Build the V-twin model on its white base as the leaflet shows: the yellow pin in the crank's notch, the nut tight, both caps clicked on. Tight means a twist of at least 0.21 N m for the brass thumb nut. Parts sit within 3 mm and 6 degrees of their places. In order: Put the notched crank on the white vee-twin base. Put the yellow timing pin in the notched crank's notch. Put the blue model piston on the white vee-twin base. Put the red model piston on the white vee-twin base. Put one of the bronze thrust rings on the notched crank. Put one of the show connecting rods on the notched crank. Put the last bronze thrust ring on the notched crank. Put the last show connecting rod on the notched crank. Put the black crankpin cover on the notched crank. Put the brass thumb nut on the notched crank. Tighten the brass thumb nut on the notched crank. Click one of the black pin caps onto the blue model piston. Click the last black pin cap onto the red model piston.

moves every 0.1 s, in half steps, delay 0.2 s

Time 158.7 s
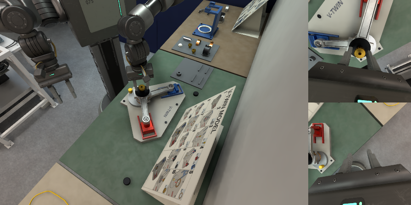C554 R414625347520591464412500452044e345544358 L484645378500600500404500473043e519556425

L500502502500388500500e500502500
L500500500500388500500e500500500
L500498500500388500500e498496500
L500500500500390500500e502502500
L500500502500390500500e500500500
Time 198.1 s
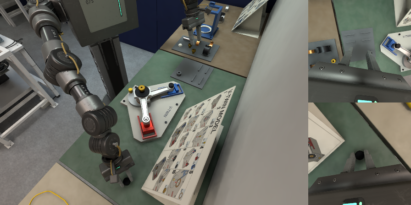C554 R472670280522591464415500447027e422591355 L554625440525591468421499438041e572544508

hold
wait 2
R503476506
R506452519500498500500
R516442550500492500500e445436471
R523448582502488500500e437442473
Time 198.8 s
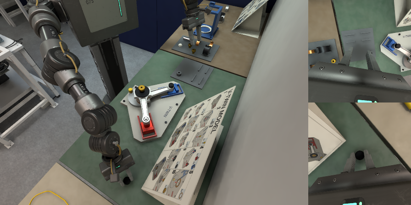C554 R473667280522590463415500447027e421589355 L554626439525591468421499438041e572544508

R532450597502484500500e448448483
R535454603502484500500
R535456603502484500500
R534456605502484500500
R533458603502484500500
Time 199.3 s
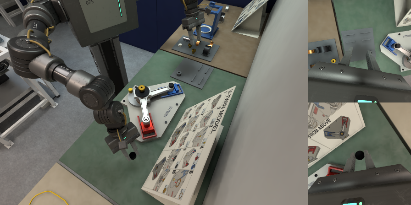C554 R480654303527590466422500438027e408574349 L554625440525591468421499438041e572544508

R533460603502484500500
R531462601502486502500
R532466597500486502500
R527490574500488500500
R516516547502492500500
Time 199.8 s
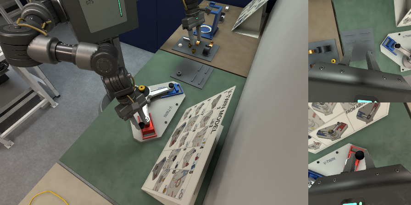C554 R488643330531590470431500427027e407565350 L554625440525591468421499438041e572544508

R505520521
hold
R500502502
hold
hold
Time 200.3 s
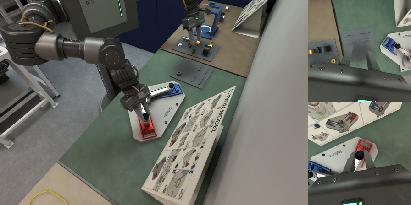C554 R490644338532591472435500424027e410564352 L554625439525591468421499438041e572544508

hold
R500500498
hold
hold
hold
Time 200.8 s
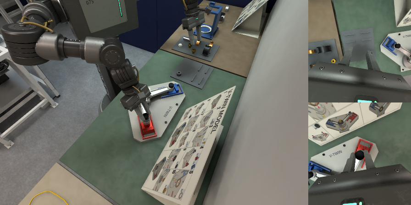C554 R491644338532591472435500424027e410564352 L554625440525591468421499438041e572544508

R500508500
R500518500
R500520500
R500516500
R500510500
R500512500
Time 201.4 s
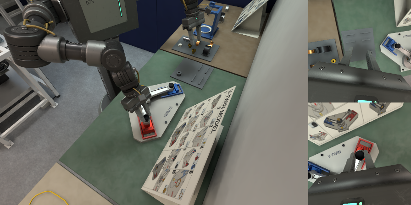C554 R491647338532591472435500424027e411566351 L554625440525591468421499438041e572544508

hold
hold
R500510500
R500514500
hold
R500512498
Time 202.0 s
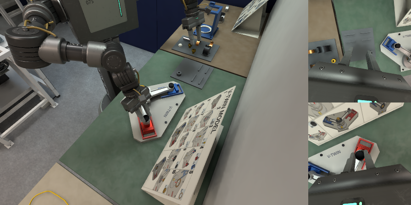C554 R491648339532590472435500424027e411567351 L554625440525591467421499438041e572544508

hold
hold
R500508498
R500504498
R500502498
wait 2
R500502498500500500515
hold
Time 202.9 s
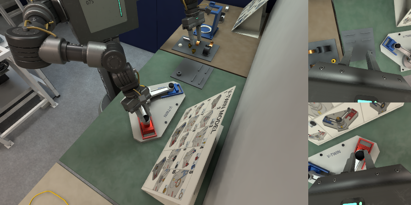C554 R491648339532591472435500424027e411567351 L554625440525591468421499438041e572544508

hold
hold
hold
hold
R498480502
R496460503500500500540
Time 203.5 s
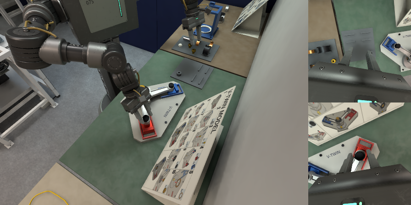C554 R491649338532591472435500424042e411567351 L554625440525591468421499438041e572544508

R482444516500500500540
R468442530500500500540e472452500
R450446544500500500535
R440456555
R436464556
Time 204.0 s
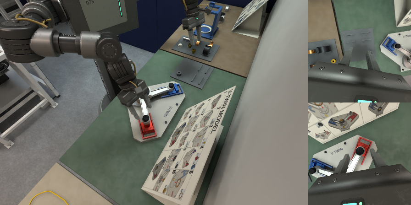C554 R486637343532590472435500424077e405557351 L554625440525591468421499438041e572544508

R441466551
R452474540
R466482530e483466510
R482492516
hold
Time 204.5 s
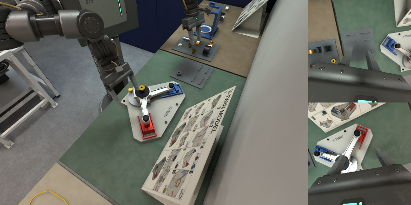C554 R472629354533590472435500424091e396551351 L554625440525591468421499438041e572544508

R500500502
R500500500
hold
hold
hold
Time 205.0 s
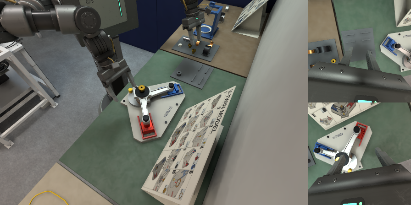C554 R470628356532591472435500424091e395548352 L554625440525591468421499438041e572544508

hold
hold
hold
hold
hold
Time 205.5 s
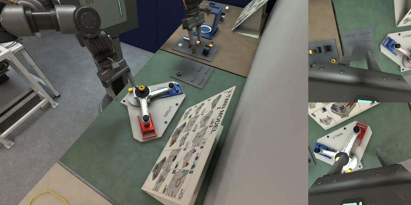C554 R470628356532591472435500424091e395548352 L554625440525591468421499438041e572544508

hold
hold
hold
hold
hold
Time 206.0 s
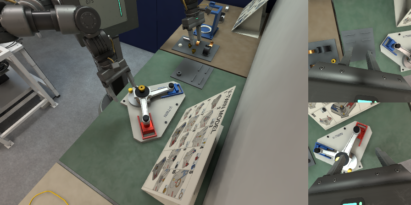C554 R470628356532591472435500424091e395548352 L554625440525591468421499438041e572544508

done
